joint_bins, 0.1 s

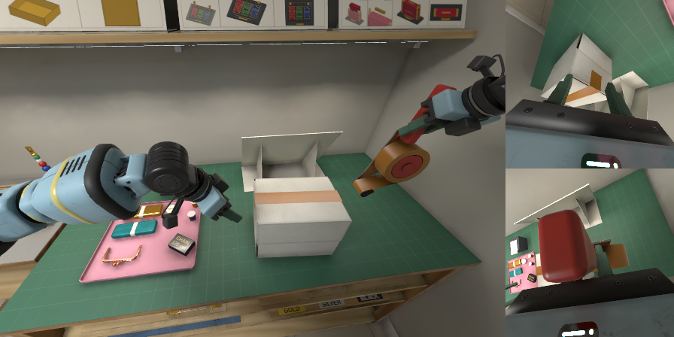R joints 124 75 -89 105 88 -72 -145, 523 -414 413, 61 13 -78, 0 -99 -17, 22. L joints 92 35 -78 115 74 -70 20, 452 34 244, 25 -44 -86, 87 50 -1, 61. Torso joints 490. Base. Camera 136 -7 626, 78 -4 -62, -6 -100 0

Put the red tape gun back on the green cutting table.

128 128 128 129 128 127 129 1 128 129 128 129 128 128 128 142 128 129 124 127
